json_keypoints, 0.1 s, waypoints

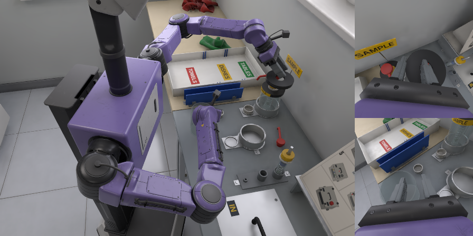R 316 274 148, 8 78 -62, 100 -10 0, 40. L 574 408 307, 70 -15 -69, -20 -98 0, 39. Base. Camera 346 -527 962, -15 66 -74, 97 23 0
{"right": {"points": [306.6, 180.3, 221.8, 286.2, 277.2, 147.7, 346.1, 271.2, 147.8]}, "left": {"points": [489.9, 425.7, 390.8, 568.4, 379.2, 307.4, 580.4, 437.0, 307.5]}, "base": [0.0, 0.0, 0.000]}

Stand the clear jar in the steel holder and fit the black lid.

{"right": {"points": [307.2, 180.2, 208.8, 286.8, 277.1, 134.6, 346.7, 271.1, 134.7]}, "left": {"points": [489.7, 425.3, 390.1, 568.9, 380.9, 306.9, 579.9, 434.7, 306.8]}, "base": [-0.1, 0.0, 0.000]}
